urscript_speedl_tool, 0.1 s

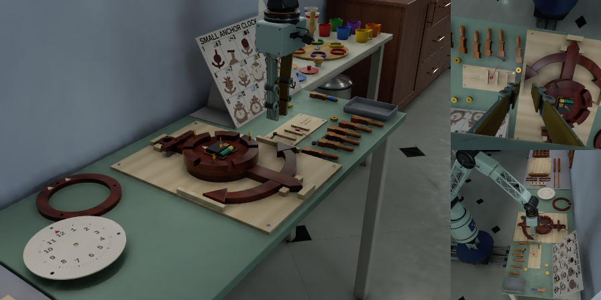R 133 536 1265, -1 100 -1, -60 -1 -80, 34. Base. Camera 657, -1 46 89, 100 1 0

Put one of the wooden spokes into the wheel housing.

speedl(in_tool([0.069, -0.263, 0.031, 0.00, 0.00, 0.00]), a=5)
rq_move(206)
set_base([0.000, 0.000, 0.00])
